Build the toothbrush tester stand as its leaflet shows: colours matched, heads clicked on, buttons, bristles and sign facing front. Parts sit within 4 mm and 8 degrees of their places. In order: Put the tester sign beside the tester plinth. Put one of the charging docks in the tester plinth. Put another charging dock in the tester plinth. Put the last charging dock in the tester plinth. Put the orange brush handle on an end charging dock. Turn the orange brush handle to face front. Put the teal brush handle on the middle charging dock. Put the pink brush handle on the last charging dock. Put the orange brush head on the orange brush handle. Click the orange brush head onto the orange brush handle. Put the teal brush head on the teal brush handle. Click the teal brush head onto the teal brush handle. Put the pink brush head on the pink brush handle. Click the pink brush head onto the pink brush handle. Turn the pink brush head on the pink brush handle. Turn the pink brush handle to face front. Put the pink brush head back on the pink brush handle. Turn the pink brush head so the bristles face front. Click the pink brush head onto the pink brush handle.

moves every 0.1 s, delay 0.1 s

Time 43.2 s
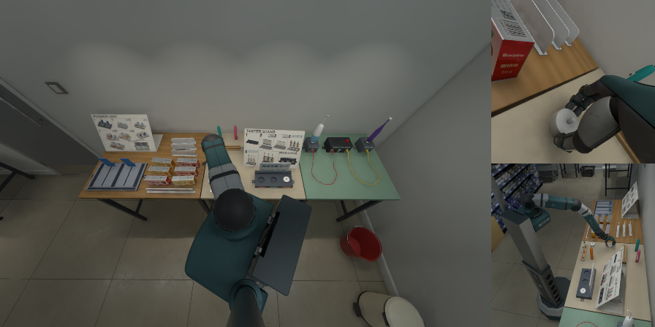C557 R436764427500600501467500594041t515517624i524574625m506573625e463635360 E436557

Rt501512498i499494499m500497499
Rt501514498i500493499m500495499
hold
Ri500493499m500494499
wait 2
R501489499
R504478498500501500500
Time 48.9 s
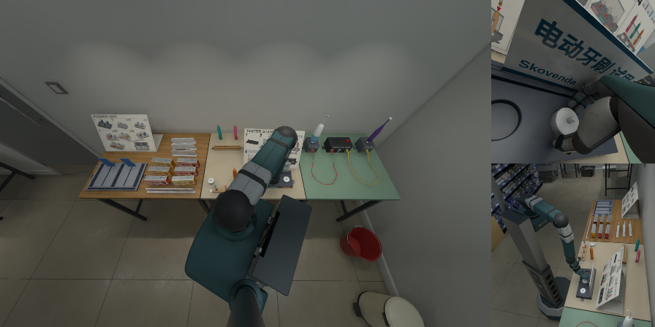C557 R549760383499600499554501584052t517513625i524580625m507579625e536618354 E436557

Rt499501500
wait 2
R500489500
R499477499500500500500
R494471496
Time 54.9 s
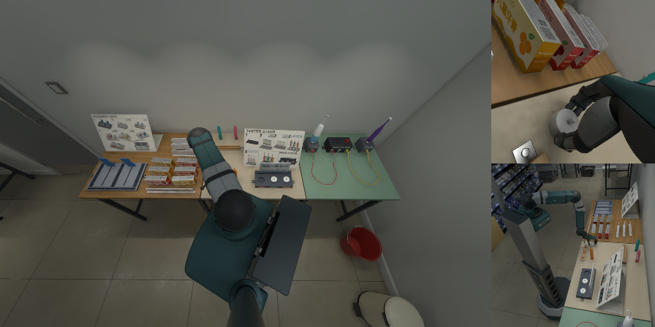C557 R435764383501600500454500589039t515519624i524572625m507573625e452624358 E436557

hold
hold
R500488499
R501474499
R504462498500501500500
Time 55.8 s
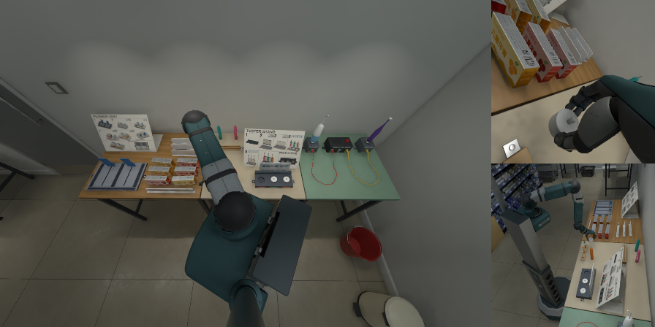C557 R439742380500600501457499590038t516519624i524572626m507572625e453604359 E436557

R536472475499506500500
R542483472499508500500
R545492471500510500500
R548499472500512500500
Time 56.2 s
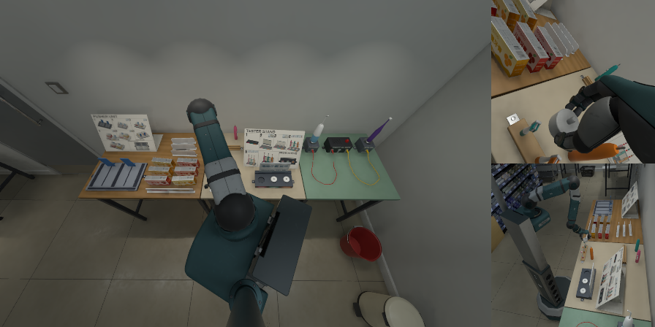C557 R455731369500600501466499594038t516519624i524572626m507572625e460593361 E436557

R550502476499514499500
R552503483499516499500
R554504491500518499500
R554505500500519499500
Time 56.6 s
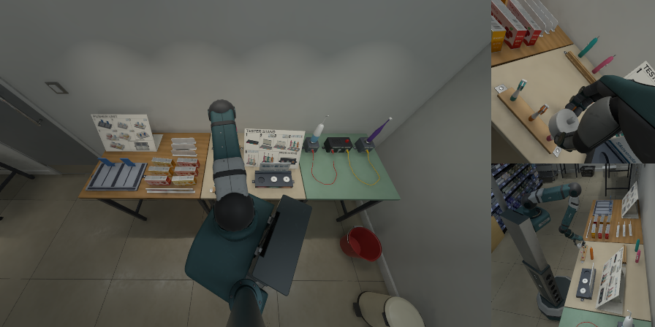C557 R476732359500600500488500599038t516519624i524572626m507572625e477598366 E436557

R553505508500519499500
R552505517500517499500
R551506524500516499500
R549507529500514499500
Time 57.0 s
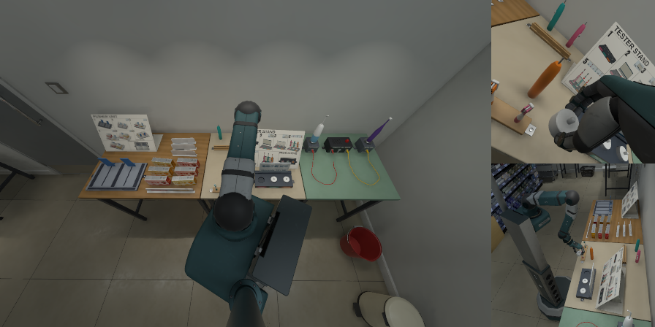C557 R499734364500600500515500599038t516519624i524572626m507572625e500599367 E436557

R547508530500512499500
R545513530500510499500
R541520528500509500500
R533528522500506500500
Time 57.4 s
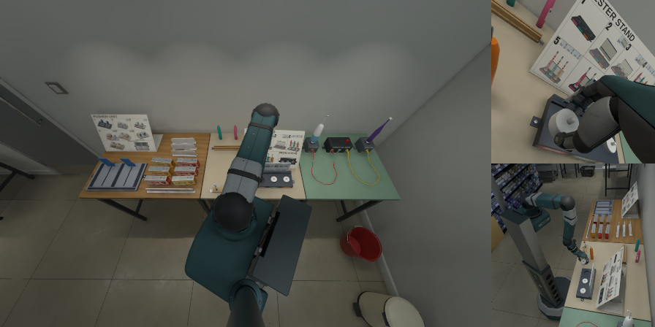C557 R518740377500600500532500595038t516519624i524572626m507572625e516599363 E436557

R524533515500504499500
R513529508
R505522502
R502512500
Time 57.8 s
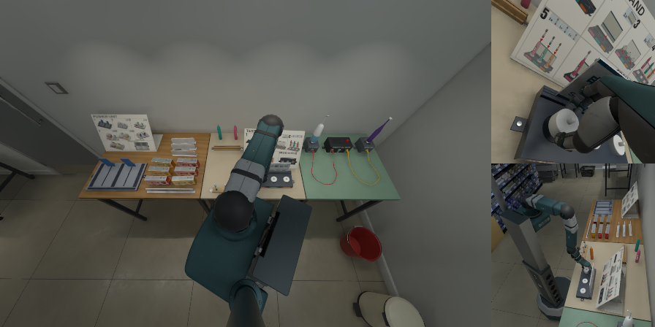C557 R527753383500600499537500593038t516519624i524572626m507572625e522611362 E436557

hold
hold
hold
R499501500500502501500
R499504500500503502500
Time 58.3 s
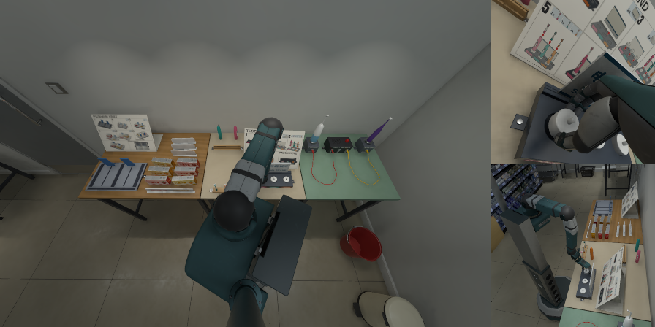C557 R527755383501600500537500593038t516519624i524572626m507572625e522614362 E436557

R499506500
R500506500
R500507500
R500509499
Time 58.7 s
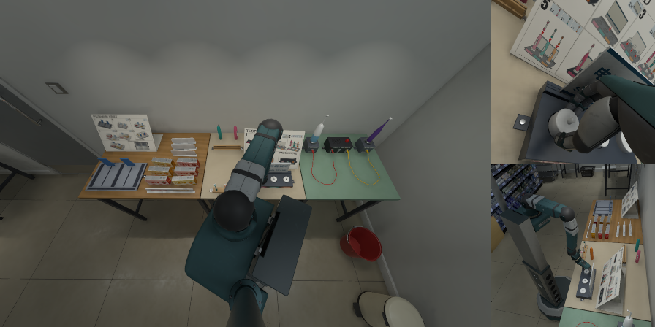C557 R527757383499600500539501592038t516519624i524572626m507572625e522616361 E436557

R500508499
hold
hold
Rt500510499i500495499m499495499
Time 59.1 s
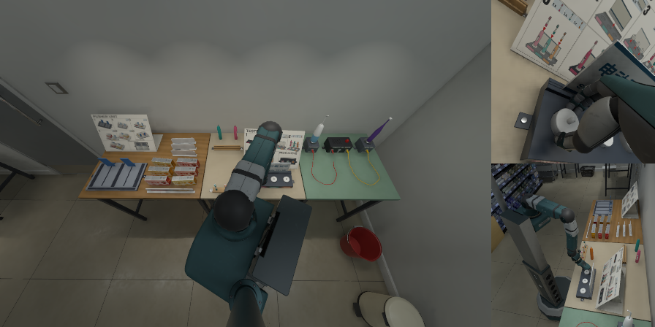C557 R527759383499600500539501592038t516519624i524572626m507572625e522619361 E436557

Rt500503500i500498500m500498500
Rt500499500i500501500m500501500
Rt500497500i500504500m501503500
Rt500495500i500505500m500505500
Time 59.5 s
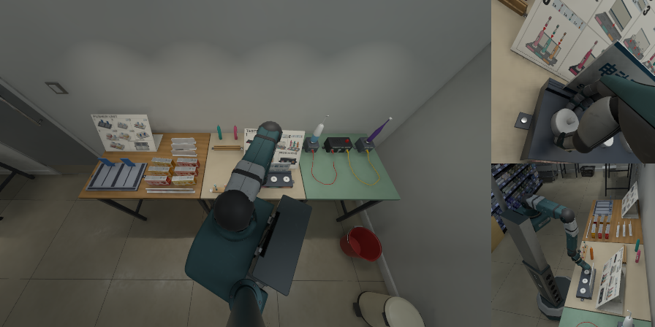C557 R527759383499600500539501592040t516518625i524572626m507572625e522619361 E436557

Rt500493500i500509500m500509500
Rt499496500i500507500m500507500
Rt499499500i500504500m500504500
hold
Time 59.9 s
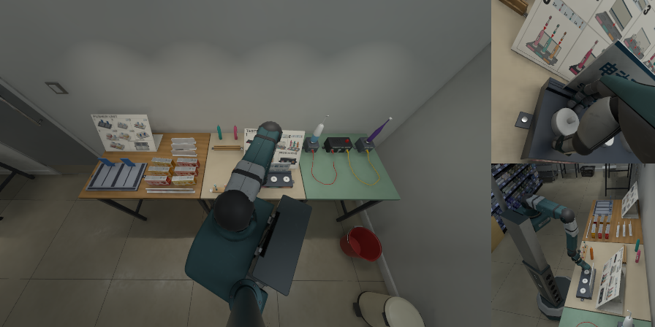C557 R527760383499600500539501592054t516512625i524581626m507580626e522619361 E436557

hold
R500489500i500499500
R499477499
R497470497500498499500
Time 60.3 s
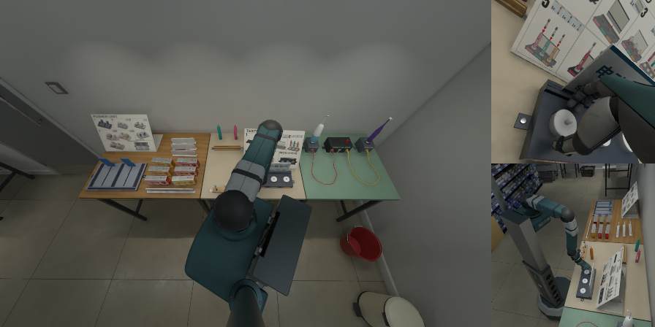C557 R527756383499600500539501592054t515513625i524581626m507581626e522617361 E436557

R493467494499496498500t500501500m500499500
R488468488498492496500t500505499i500498499m500497499
R483470482498488494500t500501500i500500499m500499500
R479474479498486493500t500505500i500497500m500497500
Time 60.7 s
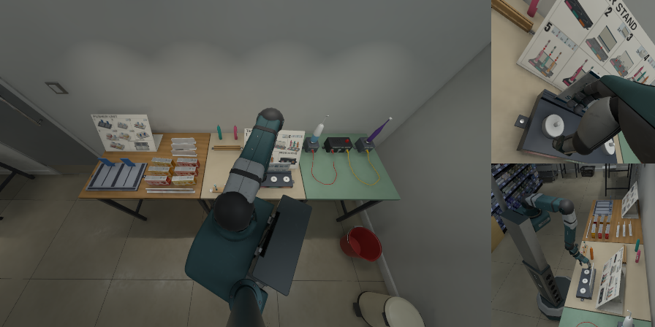C557 R523742379503600498531500595050t515515624i524579625m507580625e520603362 E436557

R477477478498484492500t500499500i500500501m499500500
R477480477498484492500t500499500
R478481477499484492500i500501500m500501500
R478482480500483492500
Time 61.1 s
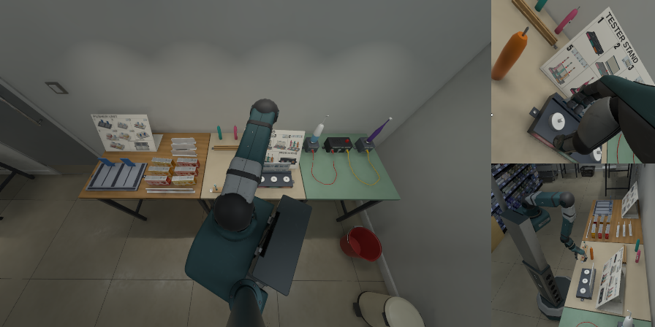C557 R514732369516599498508500600049t515515624i524579626m506579625e515595363 E436557

R479483483500483492500
R480485486500484492500
R481487490501484492500
R481488494502484492500
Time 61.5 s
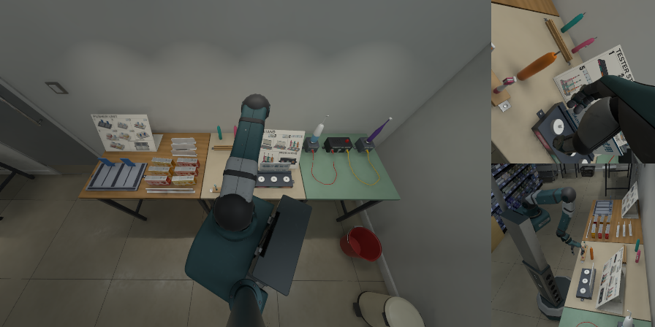C557 R506724362528596504483501599050t515514624i524580626m507579625e507591364 E436557

R482489496503484492500
R483490499503484492500
R483491502503484492500
R483492505504484492500
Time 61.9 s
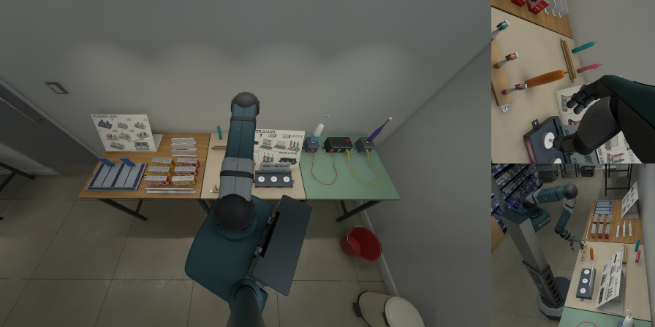C557 R498719362538591516459500591050t515514624i524580626m507579625e498590365 E436557

R484493508505485492500
R484494511506485492500
R484495514507486491500
R485496518508486491500
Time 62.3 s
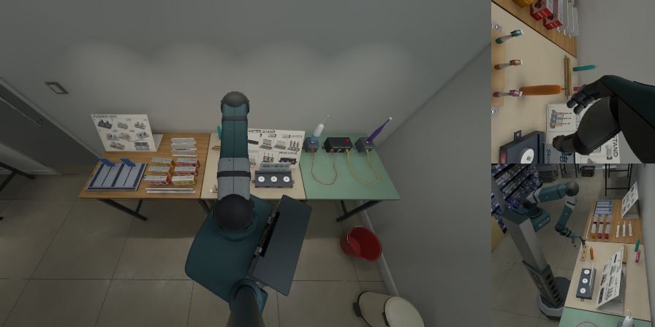C557 R492716366544584533439500580050t515514624i524580626m507579625e489589365 E436557

R485496520508487491500
R485497521509487491500
R485498521510488491500
R485500521511489491500
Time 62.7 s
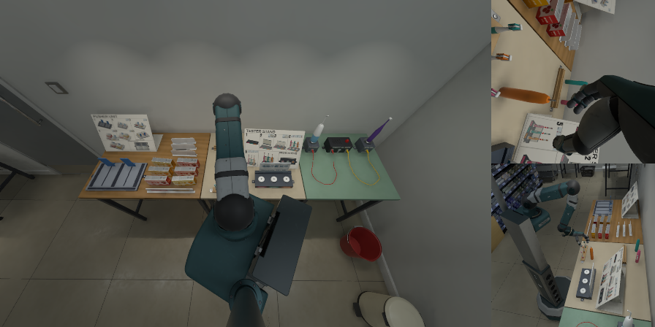C557 R486714376546571552425501566050t515514624i524580626m507579625e482591365 E436557

R486504519511490492500
R488510517511492493500
R490515514509493494500
R493518509506496496500
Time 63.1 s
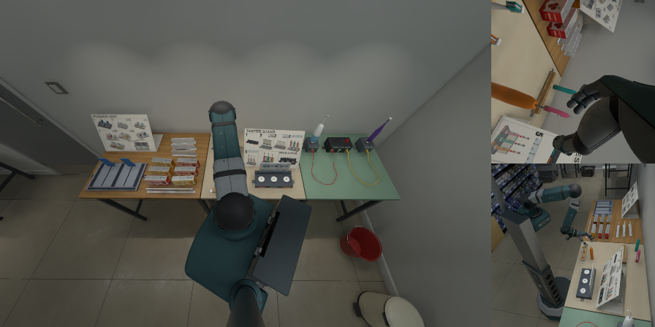C557 R480716385546556569416501555050t515514624i524580626m507579625e477599366 E436557

R497517503
R499510500501499500500
R499503500
hold
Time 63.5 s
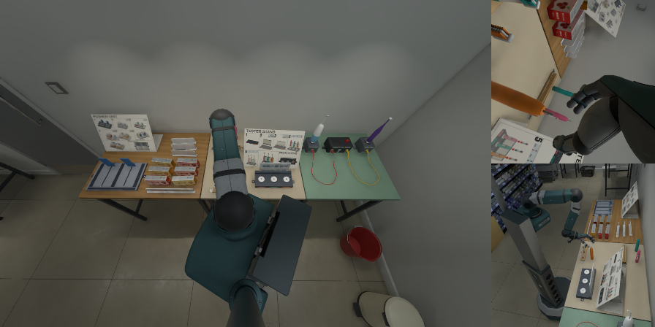C557 R479722387545552573415500553050t515514624i524580626m507579625e476608367 E436557

hold
R500509500500500500500
R500518500
R500522500
R500524500
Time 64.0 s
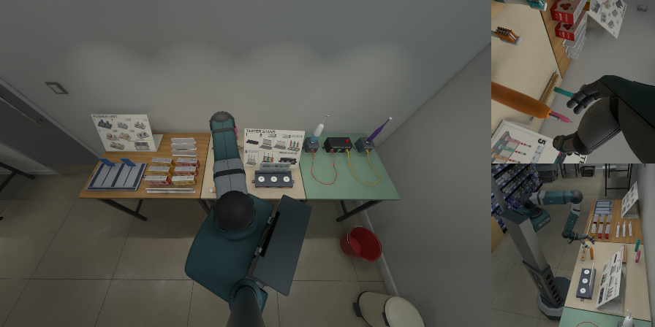C557 R479726387545552573415500552050t515514624i524580626m507579625e475612367 E436557

R500525500
R500524499
R499520499
R499516500
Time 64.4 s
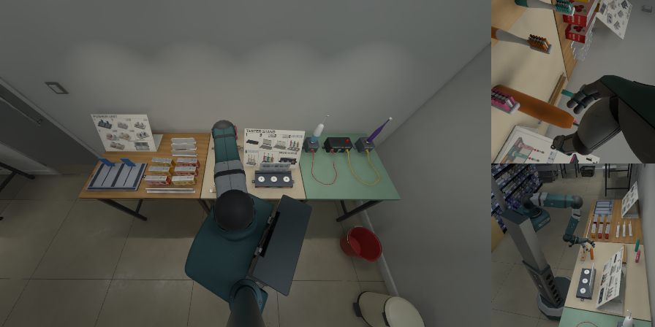C557 R479737387545552573415500553050t515514624i524580626m507579625e476623366 E436557

R499509500
hold
R500500499
hold
R500500500
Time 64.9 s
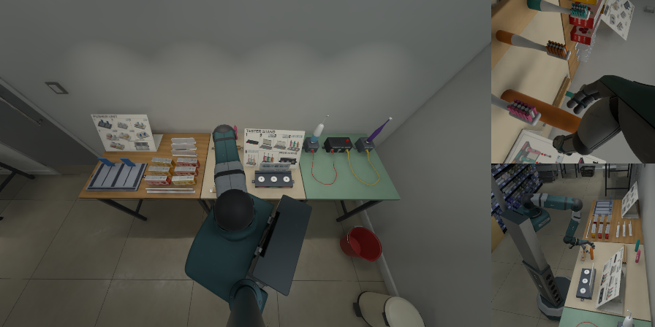C557 R479741387545552573415500552050t515514624i524580626m507579625e476627365 E436557

hold
Rt500505500i500495500m500495500
hold
Rt500505500i500495500m500495500
Rt500504500i500494500m500495500
Rt500504500i500494500m500495500
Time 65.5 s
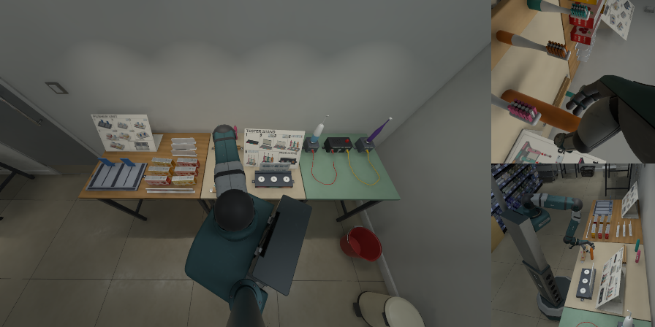C557 R479741387545552573415500552041t515519624i524575626m507575625e476627365 E436557

Rt500504500i500494500m500495500
Rt500504500i500494500m500495500
Rt500504500i500494500m500495500
Rt500504500i500494500m500495500
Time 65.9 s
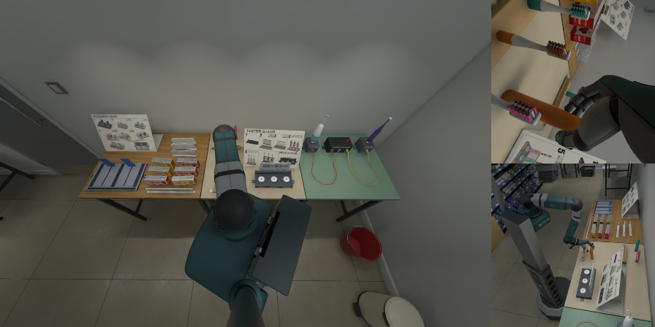C557 R479741387545552573415500552031t515523624i524568626m507569625e476627365 E436557

Rt500504500i500494500m500495500
Rt500499500i500499500m500495500
Rm500495500
Rt500503500i499496499m500499500
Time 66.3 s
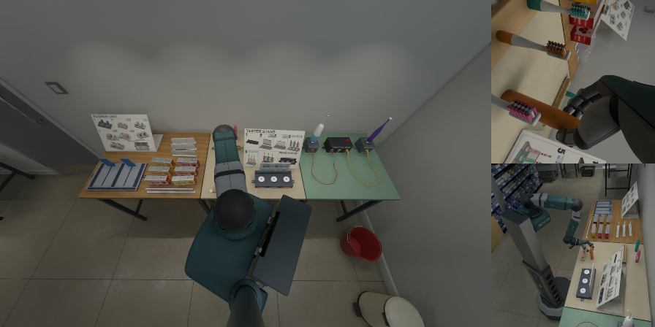C557 R479741387545552573415500552024t515524625i524564626m507563625e476627365 E436557

Rt500509498i499494498m500499499
Rt501515497i499492498m500497498
Rt501517496i499491498m499495498
R500500500m499495498
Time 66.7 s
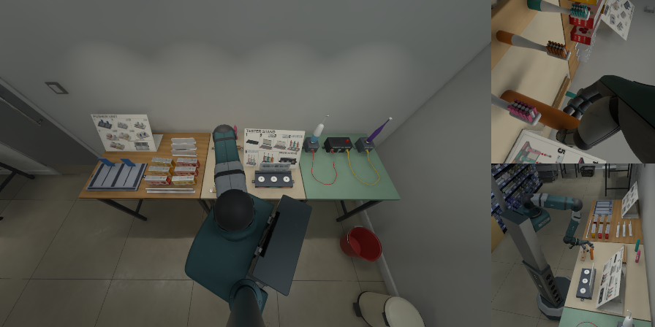C557 R479741387545552573415500552023t515525625i524563626m507562625e476627365 E436557

Rt502515496
Ri498491497m500494497
hold
hold
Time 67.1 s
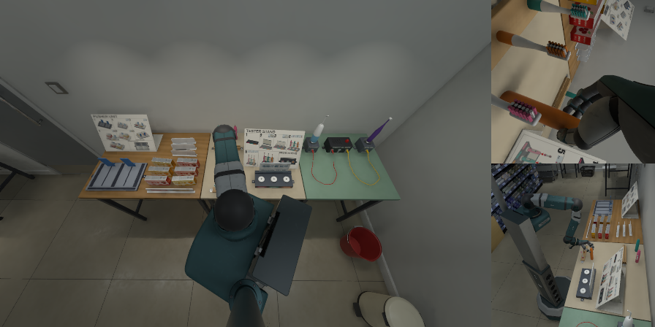C557 R479741387545552573415500552022t515526624i524563626m506562625e476627365 E436557

R502489500
R505477500500501500500
R515470500500504500500
R526469500501507500500
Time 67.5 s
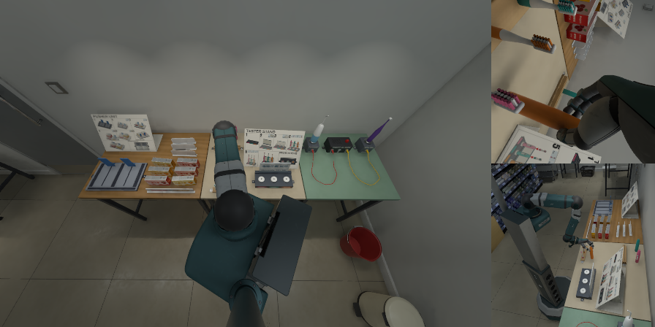C557 R481735387546552572416501554022t515526624i524563626m506562625e476622366 E436557

R537473500501510500500
R544478499500513500500
R548483499500514500500
R550488499500514500500
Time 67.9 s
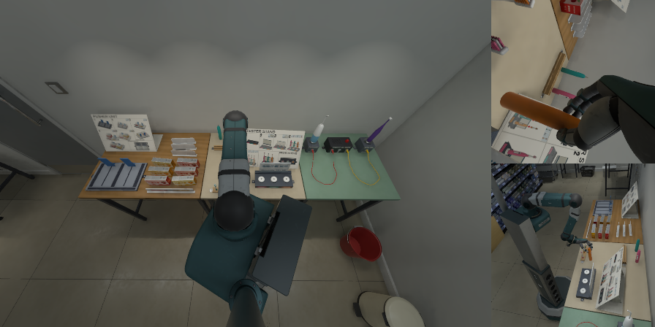C557 R497723386557552564425500567022t515526624i524563626m506562625e488611368 E436557

R551491499500514500500
R552493499500514500500
R552493499501514499500
R552493499501514499500
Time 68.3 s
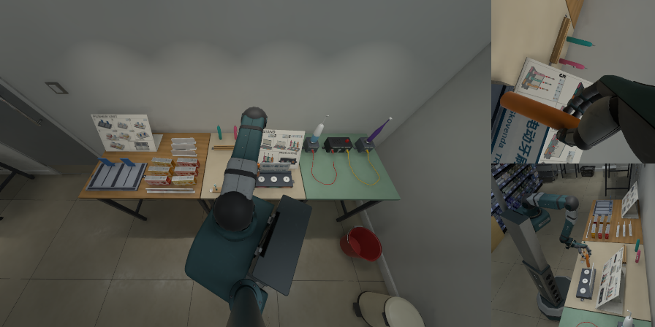C557 R519720385569552550441500581022t515526624i524563626m506562625e506606366 E436557

R552493499500513500500
R551493499500513500500m500495498
R552494498500512500500
R552495498500512500500
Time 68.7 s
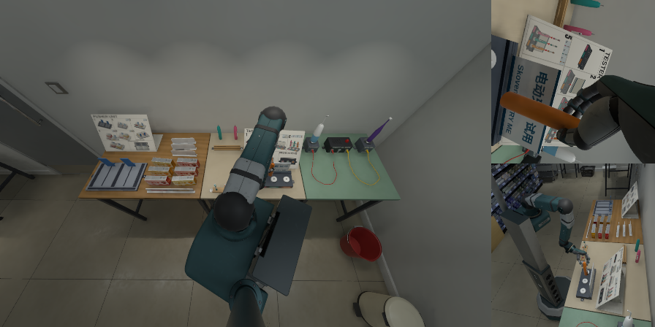C557 R542717384578552536458499591022t515526624i524563626m507562625e522601361 E436557

R551497498500511500500
R549500499500510500500
R540508498500508500500
R530515498500506500500
